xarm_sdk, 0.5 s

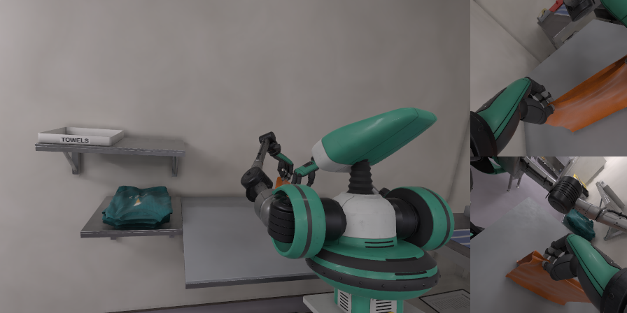R 416 -8 1030, -2 0 -100, 0 100 0, 2, tips 18 44 122, 23 61 126, 4 60 126, -12 54 122, -28 56 109. L 626 -15 1028, 0 0 -100, 1 100 0, 1, tips 16 -44 122, 20 -61 126, 4 -58 125, -13 -54 122, -27 -55 109. Base. Camera -514 526 1354, 95 -24 -19, -22 -97 9
right.set_servo_cartesian([416.4, -8.3, 1029.7, -179.8, -0.9, -180.0])
right.set_gripper_position(14)
right.move_thumb(17.8, 43.7, 122.0)
right.move_index(23.2, 60.7, 125.6)
right.move_middle(3.9, 59.9, 125.6)
right.move_ring(-12.1, 54.2, 122.1)
right.move_little(-27.9, 55.6, 109.4)
left.set_servo_cartesian([625.5, -14.8, 1027.8, -179.9, 0.0, 179.4])
left.set_gripper_position(10)
left.move_thumb(16.4, -43.8, 121.7)
left.move_index(20.4, -61.3, 125.6)
left.move_middle(3.9, -58.4, 124.7)
left.move_ring(-12.6, -53.9, 122.0)
left.move_little(-27.1, -55.4, 109.1)
base.move(0.0, 0.0, 0.0)

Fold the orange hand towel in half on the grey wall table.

right.set_servo_cartesian([416.5, -19.7, 1054.7, -179.7, -0.9, -180.0])
right.set_gripper_position(0)
right.move_thumb(19.6, 68.8, 108.9)
right.move_index(20.2, 41.7, 117.8)
right.move_middle(4.5, 50.0, 121.3)
right.move_ring(-12.1, 54.4, 121.8)
left.set_servo_cartesian([626.4, -26.7, 1052.6, -179.9, 0.1, 179.5])
left.set_gripper_position(0)
left.move_thumb(19.2, -68.0, 109.0)
left.move_index(19.8, -41.1, 117.6)
left.move_middle(4.6, -50.5, 121.2)
left.move_ring(-12.6, -53.8, 122.0)
left.move_little(-27.2, -55.3, 109.1)
